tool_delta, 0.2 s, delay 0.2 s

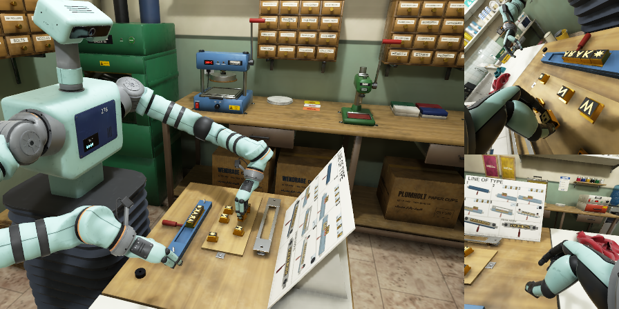R -137 531 592, 34 79 52, 84 0 -54, 22, tips 13 15 105, 13 64 105, 5 37 62. L 40 589 866, 0 100 0, 43 0 90, 10, tips 13 -22 104, 13 -53 105, 5 -37 58. Base. Camera 631, 1 40 92, 100 -1 0

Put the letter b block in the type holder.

R500500500500500500499t500500500i500500500m500500499 L522480472500500465490t501483495i502516494m500500496 B500500500
